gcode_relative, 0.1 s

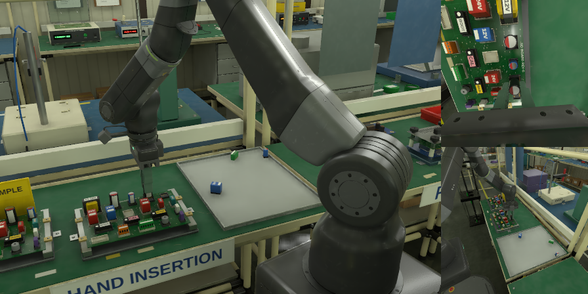R 571 160 68, 0 0 -100, 99 -17 0, 20. Camera -296 487 588, 77 -48 -42, -53 -85 -1

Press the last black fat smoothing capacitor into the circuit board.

G91 G1 X0.0 Y0.0 Z0.0 A0.0 B0.0 C0.0 S0.0
